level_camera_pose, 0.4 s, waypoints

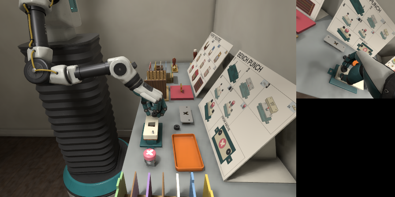R -4 390 608, 0 100 1, 99 0 -16, 26, tips 15 26 124, 24 67 126, 6 67 125, -10 41 62, -21 38 57. Base. Camera 460, -3 47 88, 100 7 0
R499598402500600501599500484026t500500500i500500500m500500500r500500500l500500500 B500500500

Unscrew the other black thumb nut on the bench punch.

R500597402500600500548500413027m500499500r500500503l500500501
